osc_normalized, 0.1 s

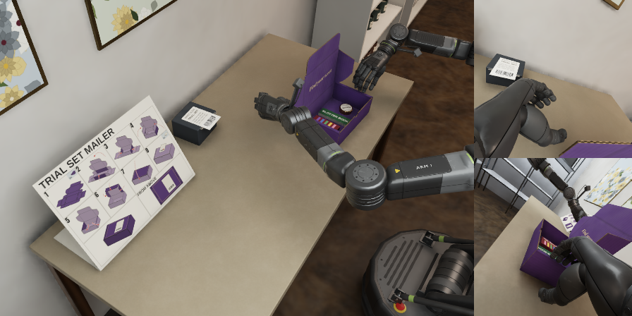R 526 -185 75, 4 42 -91, 10 90 42, 60, tips 15 9 124, 21 84 125, 4 84 125, -13 84 122, -27 87 109. L 714 156 154, 28 -82 -50, -95 -32 0, 55, tips 15 -12 125, 21 -82 125, 4 -82 125, -13 -83 122, -27 -85 110. Base. Camera 124 1159 1089, 41 -55 -73, -80 -60 0

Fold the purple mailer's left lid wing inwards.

[-0.004, -0.002, -0.021, 0.000, 0.000, 0.000, -0.25, 0.000, 0.000, 0.000, 0.000, 0.000, 0.000, 0.000, 0.000, 0.000, 0.000, 0.000, 0.000, 0.000, 0.000, 0.000, 0.000, 0.000, 0.000, 0.000, 0.000, 0.000, -0.15, 0.000, 0.000, 0.000, 0.000, 0.000, 0.000, 0.000, 0.000, 0.000, 0.000, 0.000, 0.000, 0.000, 0.000, 0.000, 0.000, 0.000, 0.000]
